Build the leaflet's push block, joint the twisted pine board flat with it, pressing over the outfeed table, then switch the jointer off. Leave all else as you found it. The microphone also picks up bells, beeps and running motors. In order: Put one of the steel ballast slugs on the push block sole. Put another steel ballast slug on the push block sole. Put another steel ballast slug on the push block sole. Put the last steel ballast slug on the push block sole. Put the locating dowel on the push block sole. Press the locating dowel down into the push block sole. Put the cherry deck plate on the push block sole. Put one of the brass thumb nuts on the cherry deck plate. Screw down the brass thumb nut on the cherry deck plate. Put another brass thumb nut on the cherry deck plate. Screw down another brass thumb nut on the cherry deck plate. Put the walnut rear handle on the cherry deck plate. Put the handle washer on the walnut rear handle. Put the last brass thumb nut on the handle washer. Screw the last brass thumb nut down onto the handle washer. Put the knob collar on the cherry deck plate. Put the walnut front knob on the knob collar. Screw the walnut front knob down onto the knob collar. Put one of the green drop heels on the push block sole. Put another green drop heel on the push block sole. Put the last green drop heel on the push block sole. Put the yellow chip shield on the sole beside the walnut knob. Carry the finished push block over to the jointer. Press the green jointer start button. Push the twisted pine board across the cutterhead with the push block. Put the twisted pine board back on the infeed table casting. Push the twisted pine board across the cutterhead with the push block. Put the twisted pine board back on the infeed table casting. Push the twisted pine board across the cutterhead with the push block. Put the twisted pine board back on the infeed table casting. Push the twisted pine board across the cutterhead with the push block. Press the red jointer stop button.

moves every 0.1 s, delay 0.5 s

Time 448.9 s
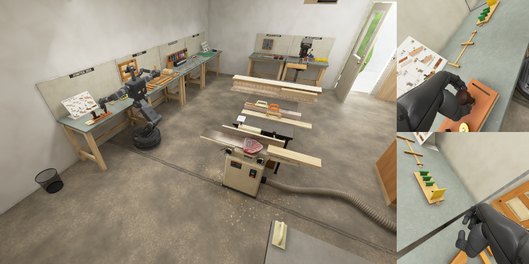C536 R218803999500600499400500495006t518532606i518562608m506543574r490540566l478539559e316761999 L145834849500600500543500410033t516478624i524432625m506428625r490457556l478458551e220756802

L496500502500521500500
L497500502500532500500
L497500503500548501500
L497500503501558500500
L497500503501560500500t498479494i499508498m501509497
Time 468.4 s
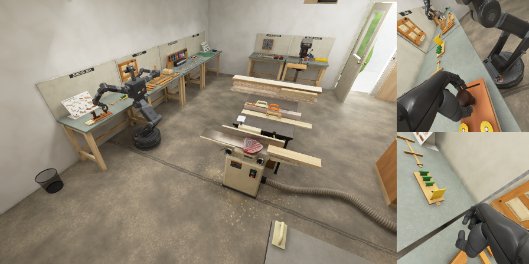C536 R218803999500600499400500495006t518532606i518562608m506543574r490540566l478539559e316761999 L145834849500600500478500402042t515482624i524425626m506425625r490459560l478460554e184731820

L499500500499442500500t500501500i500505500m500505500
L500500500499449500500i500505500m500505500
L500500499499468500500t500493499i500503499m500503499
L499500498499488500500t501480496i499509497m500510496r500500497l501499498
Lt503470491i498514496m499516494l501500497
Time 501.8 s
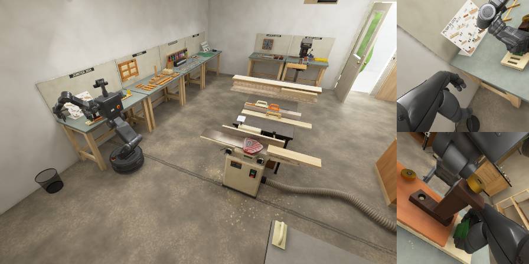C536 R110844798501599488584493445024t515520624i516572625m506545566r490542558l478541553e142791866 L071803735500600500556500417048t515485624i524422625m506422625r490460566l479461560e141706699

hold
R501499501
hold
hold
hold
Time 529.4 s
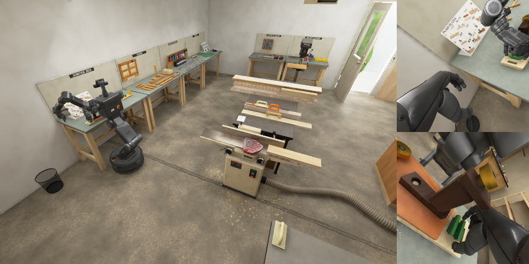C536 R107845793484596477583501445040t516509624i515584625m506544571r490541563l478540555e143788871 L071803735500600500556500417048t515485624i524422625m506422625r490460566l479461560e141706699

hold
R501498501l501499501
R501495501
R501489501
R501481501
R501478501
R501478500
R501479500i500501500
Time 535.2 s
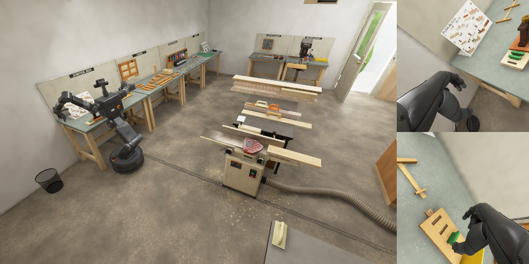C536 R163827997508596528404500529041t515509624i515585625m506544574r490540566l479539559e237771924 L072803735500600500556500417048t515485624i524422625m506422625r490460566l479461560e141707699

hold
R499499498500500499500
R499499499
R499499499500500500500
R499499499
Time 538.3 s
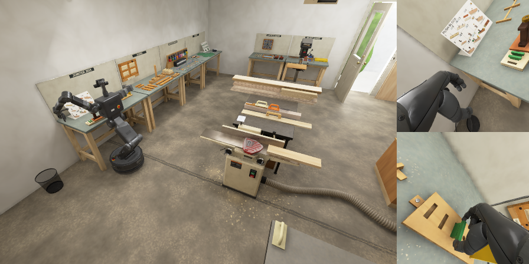C536 R164844999513596526411500546033t515513624i515579625m506544571r490540563l479539557e225778925 L071803735500600500556500417048t515485624i524422625m506422625r490460566l479461560e141707699

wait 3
R500498500
R500493500
R499486499
R499479494500498500500
R497475488500496500500
R494474476500491500500
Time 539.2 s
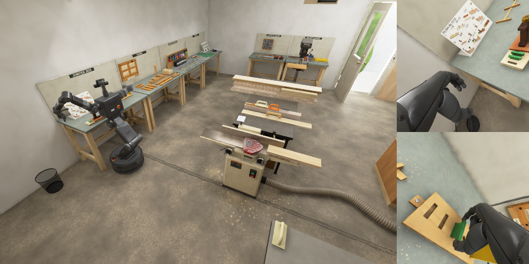C536 R164844999513596526411500546033t515513624i515578625m506544565r490541559l479541553e225778925 L071803735500600500556500417048t515485624i524422625m506422625r490460566l479461560e141707699

R491475466500487500500
R489476459500485500500
R489477457500485500500
R489477457500485500500
R489478458499485500500
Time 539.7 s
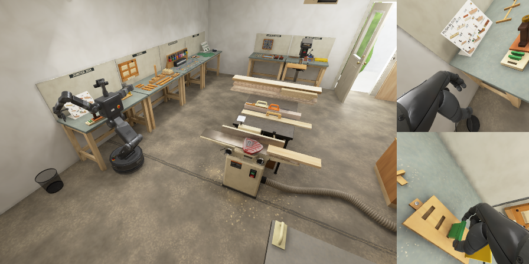C536 R164837999513596526410500544033t515513624i515578625m506544565r490541559l479541553e229775925 L071803735500600499556500417048t515485624i524422625m506422625r490460566l479461560e141707699

R488478458499484500500
R488477457499484500500
R488477457500484500500
R489477457500484499500
R488478458499484499500
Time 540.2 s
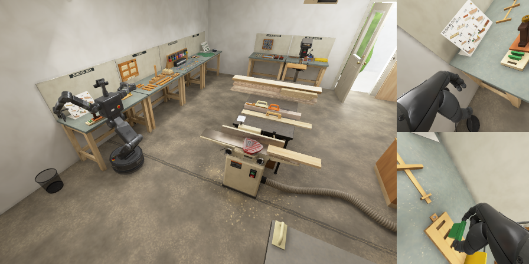C536 R159826986506595530402499521033t515513624i515578625m506544565r490541559l479541553e241771923 L072803735500600500556500417048t515485624i524422625m506422625r490460566l479461560e141707699

R488477458499484500500
R489478459499485500500
R489478459499485500500
R489481458499484500500
R488484457500484500500
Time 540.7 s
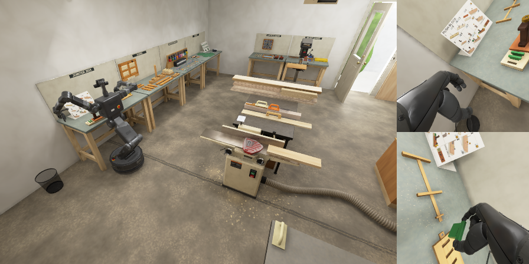C536 R153815965498595530400500494033t515513624i515578625m506544565r490541559l479541553e247770921 L072803735500600500556500417048t515485624i524422625m506422625r490460566l479461560e141707699

R487490455500483500500e493497503
R487495454500483500500e491495503 Le499500499
R487499454499483500500
R487500455499483500500
R487500455499483500500
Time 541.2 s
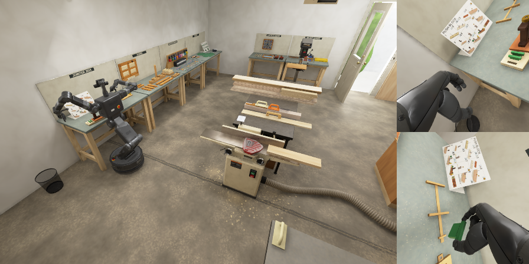C536 R147804944490596528406500467033t515513624i515578625m506544565r490541559l479541553e246769921 L072803735500600500556500417048t515485624i524422625m506422625r490460566l479461560e141707699

R488500454500483500500
R487499453500483500500
R487499453500483500500t499507499i501494500r499501499
R487499453500482500500e473496505
R487500453499483500500e472494504
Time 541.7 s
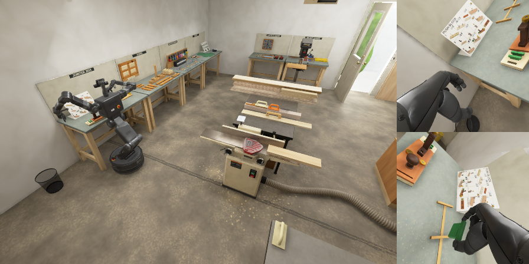C536 R140801921482595524419500441033t515513624i515578625m506544565r490541559l479541553e242767923 L072803735500600500556500417048t515485624i524422625m506422625r490460566l479461560e141707699

R487499454499483500500
R488500455500483500500
R488500455500483500500
R487500454500483500500
R487499454499483500500
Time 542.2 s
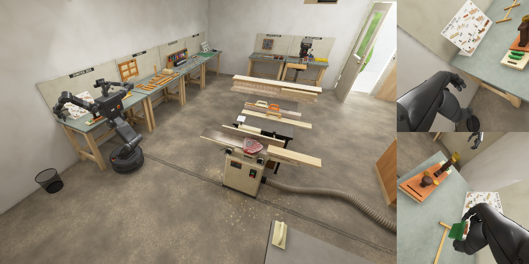C536 R133801898476595518441500420033t514514624i516579625m506544565r490542559l479541553e231767925 L071803735500600500556500417048t515485624i524422625m506422625r490460566l479461560e141706699

R487499453499483500500t501506500i500493499
R488499455500483500500e457495491
R488499455500483500500
R487499455500483500500
R487500454499483500500
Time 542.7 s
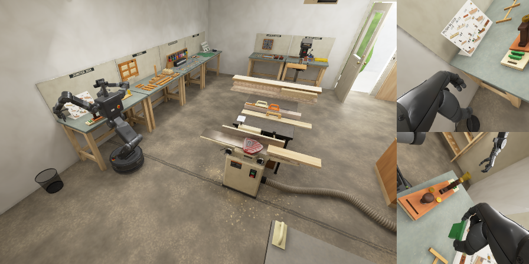C536 R126801874472595510467500406033t514514624i516579626m506544565r490542558l479541553e213765926 L071803735500600500556500417048t515485624i524422625m506422625r490460566l479461560e141707699

R487500454499483500500e456500480
R488500454500483500500e455500476
R488499455500483501500e457499473
R489499456500483501500e459500470
R488498456499483501500e460501467
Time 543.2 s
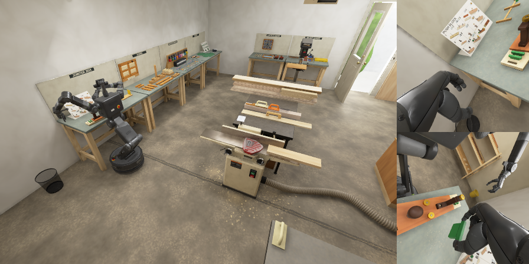C536 R119801850471596501497500400033t514513624i515578625m506544565r490542558l479541553e191764921 L071803735500600500556500417048t515485624i524422625m506422625r490460566l479461560e141707699

R488500455499483500500e461504464
R488500454500483500500e461504458
R488497454500483501500e464500455
R488499455500483501500e469501455
R488501456500483500500e470502450
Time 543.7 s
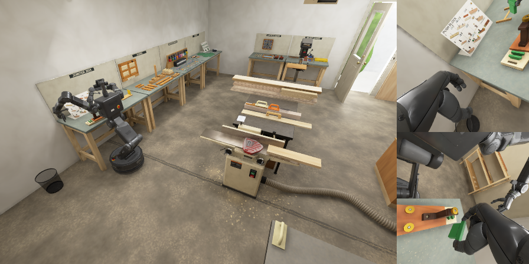C536 R112801827472596493526500404033t514513624i515578625m506544565r490542558l479541553e168764909 L071803735500600500556500417048t515485624i524422625m506422625r490460566l479461560e141706699

R488499456500483500500e475499449
R489502458499484500500e479494449
R492514468499486500500e485498458
R496527481500489501500t502507500
R499539494500492501500
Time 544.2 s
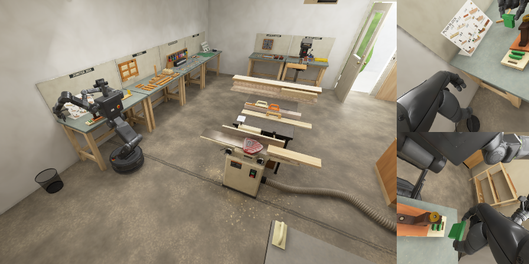C536 R105802803475596484554500416033t514513624i515578625m506544565r490542558l479541553e149765888 L071803735500600500556500417048t515485624i524422625m506422625r490460566l479461560e141707699

R500546500500493501500
R500547502500493500500e499526491
R500545501500493500500e499527488
R501538500500495500500
R502529500500496500500
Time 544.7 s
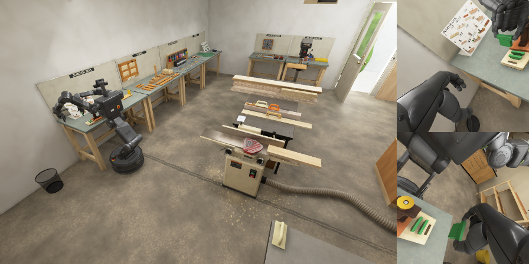C536 R100807784481596478574500433033t515513624i515578625m506544565r490542558l479541553e139766867 L071803734500600500556500417048t515485624i524422625m506422625r490460566l479461560e141706699

R501515501
Rt499507499
hold
hold
R503501503
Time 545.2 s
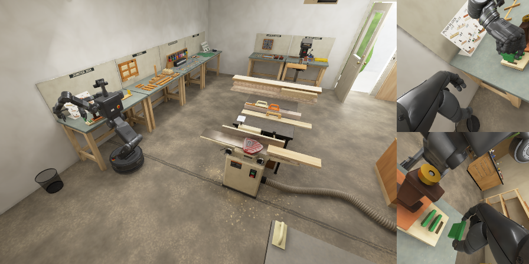C536 R100830784483596476581499442033t516513625i515578625m506544565r490542558l479541553e139780862 L071803735500600500556500417048t515485624i524422625m506422625r490460566l479461560e141706699

R505503506500499500500
R507505508501499500500
R508506509501498500500
R507506507
R504504504
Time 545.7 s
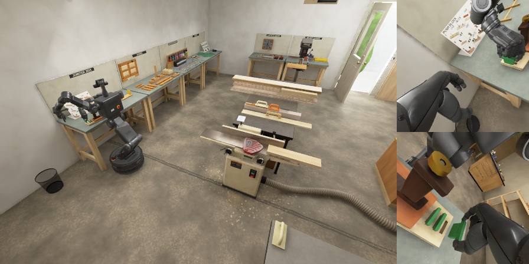C536 R100834784484596476582500443033t515513624i515578625m506544565r490542558l479541553e139782861 L071803735500600500556500417048t515485624i524422625m506422625r490460566l479461560e141706699

R502502502
hold
hold
hold
hold
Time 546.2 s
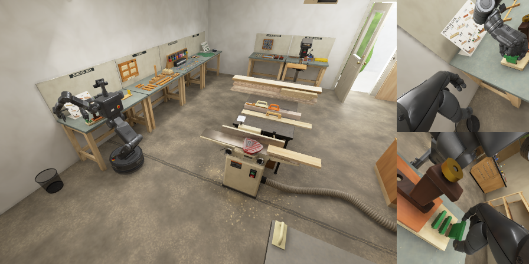C536 R103837787484596476583500445033t515513624i515578625m506544565r490542558l479541553e140784865 L071803735500600500556500417048t515485624i524422625m506422625r490460566l479461560e141706699

R501499501
R501500501
R501502501
R501503501
R501502501
R501502501
R501502501
R501502501
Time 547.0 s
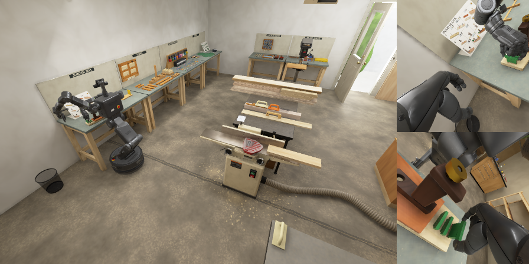C536 R103838788484596476583500445033t515513624i515578625m506544565r490542558l479541553e140784865 L071803735500600500556500417048t515485624i524422625m506422625r490460566l479461560e141706699

R501502501
R501502500
hold
hold
R501499501
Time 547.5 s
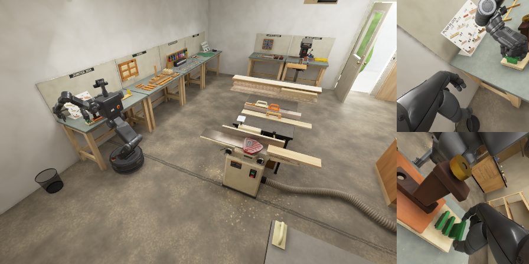C536 R103840788484596476583500445033t515513624i515578625m506544565r490542558l479541553e140785865 L071803735500600500556500417048t515485624i524422625m506422625r490460566l479461560e141706699

hold
hold
R501500501
R501501501
R501503501
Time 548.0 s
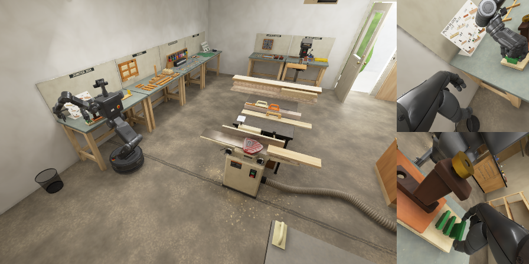C536 R103840788484596476583500445033t515513624i515578625m506544565r490542558l479541553e140786865 L071803735500600500556500417048t515485624i524422625m506422625r490460566l479461560e141706699

R501504500
R501504500
R501504500
R501504501
R501505501
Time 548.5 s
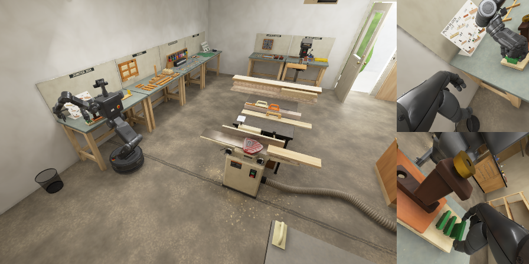C536 R103841788484596476583500445033t515513624i515578625m506544565r490542558l479541553e141786865 L071803735500600500556500417048t515485624i524422625m506422625r490460566l479461560e141706699

R501504501
hold
R501500501
R501500501
hold
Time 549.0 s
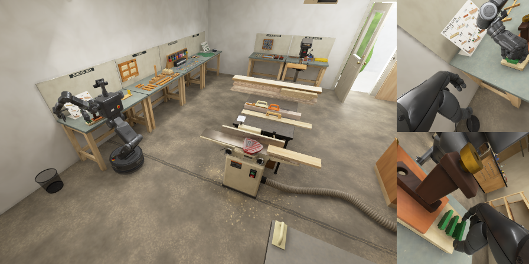C536 R103843788484596476583500445033t515513624i515578625m506544565r490542558l479541553e141788865 L071803735500600500556500417048t515485624i524422625m506422625r490460566l479461560e141706699

hold
hold
Rt500503500i500497500
Rt501500500i500499500
Rt500499500i500501500
Rt500498500i500502500
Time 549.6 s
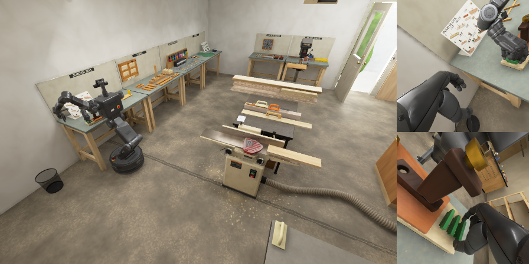C536 R103845788484596476583500445033t515513624i515578625m506544565r490542558l479541553e141788864 L071803735500600500556500417048t515485624i524422625m506422625r490460566l479461560e141706699

Rt499498500i500502500
Rt500497500i500503500
Ri500504500m500500502r500500502l500500502
Rm500500505r500499504l500499504
Rm500500506r500499505
Rm500500506r500499505
Rl500500502
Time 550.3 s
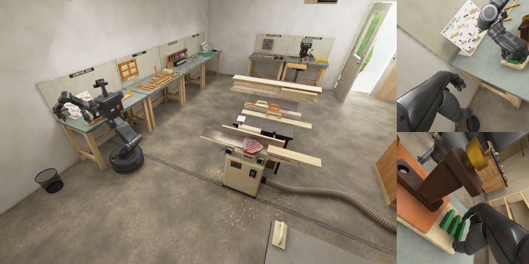C536 R103845788484596476583500445037t515511624i515581625m506544565r490542558l479541553e141788864 L071803735500600500556500417048t515485624i524422625m506422625r490460566l479461560e141706699

hold
Rm500500501r500500501
Rm500500501l501500501
hold
hold
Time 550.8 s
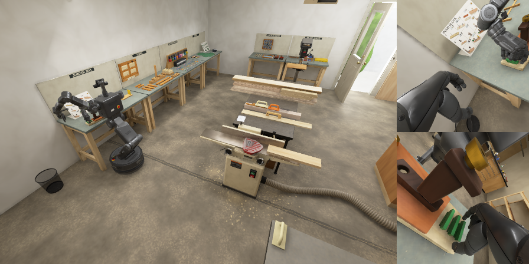C536 R103845788484596476583500445040t515509624i515584625m506544572r490540564l478540557e141788864 L071803735500600500556500417048t515485624i524422625m506422625r490460566l479461560e141706699

R500497500l500499501
R500495500
R501489501
R501482501
R501477501
R501478501
R501478501501501500500
R501474500501503500500e498483503
R501464500500506500500e498477506
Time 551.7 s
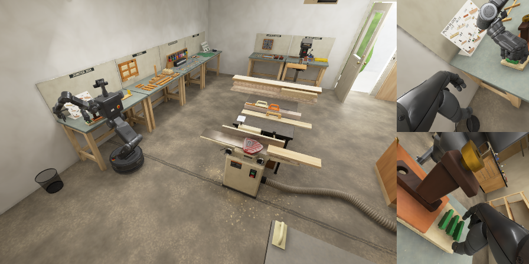C536 R103843788484596476583500445040t515509624i515584625m506544574r490540566l478539559e141788864 L071803735500600500556500417048t515485624i524422625m506422625r490460566l479461560e141706699

R501452500500508500500
R502443501501510499500
R502441502501511499500e500463506
R505451508500512499500e504465514
R510469519500514498500
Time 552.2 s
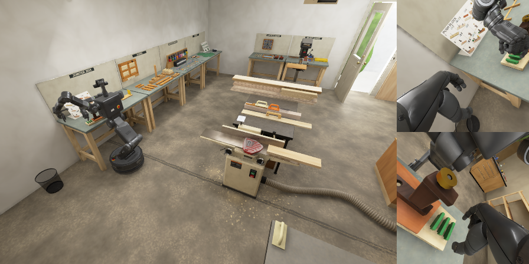C536 R103832788484596477582501443040t515509624i515584625m506544574r490540566l478539559e140782866 L071803735500600500556500417048t515485624i524422625m506422625r490460566l479461560e141706699

R515485531499517498500
R518494539499519498500
R520497543499520497500e529496550
R520499542499520497500e534495549
R520499542499520497500e537495546
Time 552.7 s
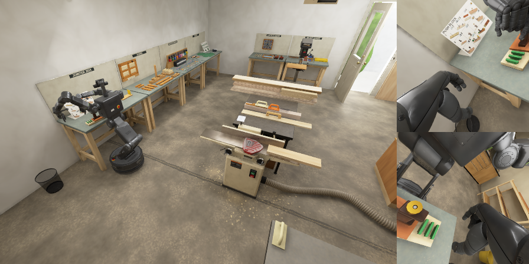C536 R104806789481596482571501430040t515509624i515584625m506544574r490540566l478539559e141766872 L071803735500600500556500417048t515485624i524422625m506422625r490460566l479461560e141706699

R521500542499520497500e540496543
R521499542498520497500e543497540
R520499542499520497500e545497536
R520500543499520497500e547497532
R520499543499520497500
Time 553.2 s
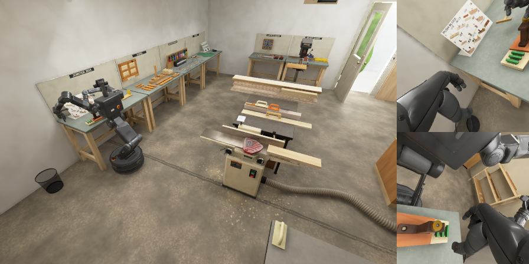C536 R112802807480597487545497411040t515509624i515584625m506544574r490540566l478539559e154762895 L071803735500600500556500417048t515485624i524422625m506422625r490460566l479461560e141706699

R520501543499520497500
R519499541499520497500
R519499541499520497500
R519499542499519497500
R520499543499519497500e554501510 Le500501500
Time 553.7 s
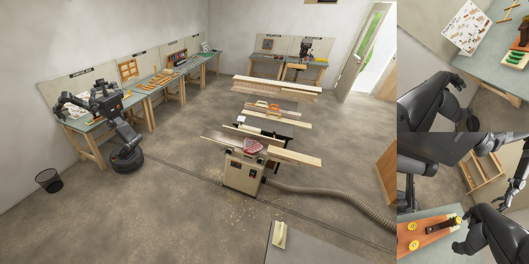C536 R123802828480598492511494401040t515509624i515584625m506544574r490540566l478539559e177761914 L071803735500600500556500417048t515485624i524422625m506422625r490460566l479461560e141706699

R520499543499520497500e555501506
R520499543499521497500e553503502
R519500543499520497500
R519499543499520497500
R518500542500520496500
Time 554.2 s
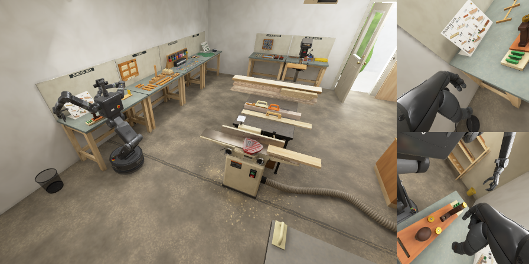C536 R132803847483598495479492403040t515509624i515584625m506544574r490540566l478539559e203762924 L071803735500600500556500417048t515485624i524422625m506422625r490460566l479461560e141706699

R518500543500520496500
R518500543499520497500
R519500543499520497500
R519499542499521497500
R519499543500521497500
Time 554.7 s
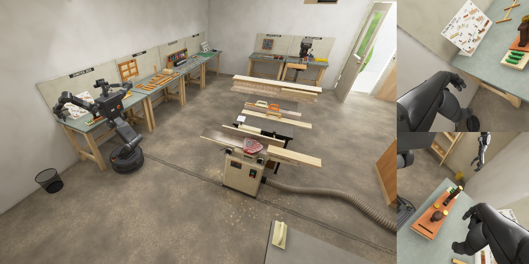C536 R143802871487599499443491418040t515509624i515584625m506544574r490540566l478539559e230765925 L072803735500600500556500417048t515485624i524422625m506422625r490460566l479461560e141707699

R518499542499520497500
R517500541499519497500
R517500542499519497500
R517500542500520497500
R518500543500520497500e514506491 Le500499500
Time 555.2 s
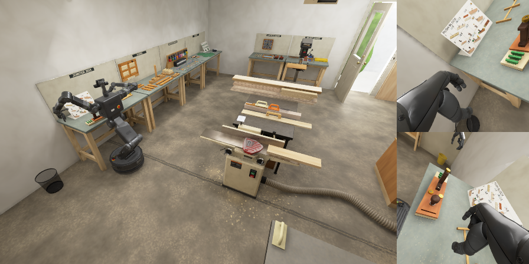C536 R153803892492600501418494443040t515509624i515584625m506544574r490540566l478539559e250768920 L072803735500600500556500417048t515485624i524422625m506422625r490460566l479461560e141707699

R516499538499518497500
R512499529499514498500
R507500519500509498500
hold
hold
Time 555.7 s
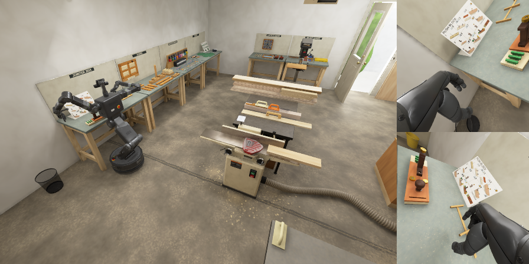C536 R163803913497600501403497475040t515509624i515584625m506544574r490540566l478539559e262771913 L072803735500600500556500417048t515485624i524422625m506422625r490460566l479461560e141707699

hold
R499499500
hold
hold
L497498500501499501500
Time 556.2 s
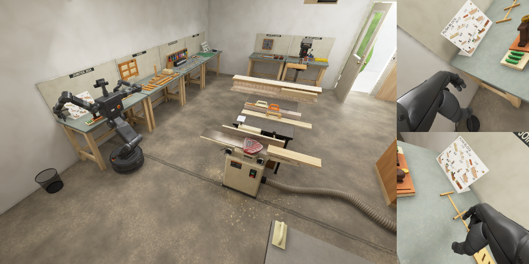C536 R170803926500600500400500496040t515509624i515584625m506544574r490540566l478539559e266772911 L072803735500600500556500417048t515485624i524422625m506422625r490460566l479461560e141707699

L493495499503498503500
L488492498505496506500e506505491
L484489497507494509500e508506488
L480486495508492511500e510509484
L477483493510490513500e512514479
L475482489511488514500e514518476
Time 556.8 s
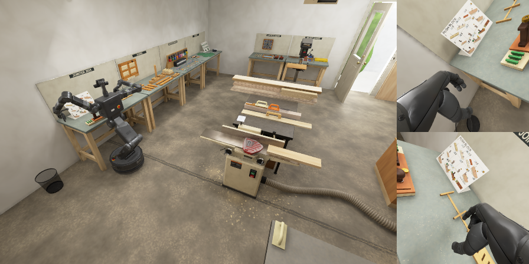C536 R170802926500600500400500496040t515509624i515584625m506544574r490540566l478539559e266772911 L071802735499600500557500418048t515485624i524422625m506422625r490460566l479461560e141707699

L474480485512486514500e515522474
L473481481512485513500e514526472
L473484479512483512500e513530471
L475488477512482510500e511534472
L478494478511482506500e509537473
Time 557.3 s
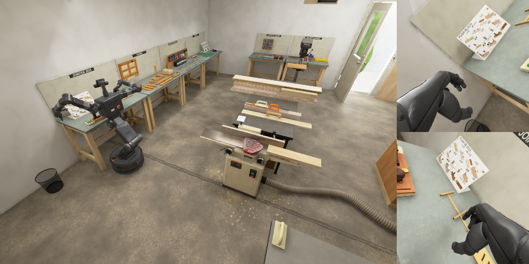C536 R170802926500600500400500496040t515509624i515584625m506544574r490540566l478539559e266772911 L063796734483598512564520426048t515485624i524422625m506422625r490460566l479461560e145711692

L482500481511483502500e506541475
L485506488511486499500e502543478
L488512497511489495500e498545481
L492517507509494491500e493545485
L495520514505499488500e488544489
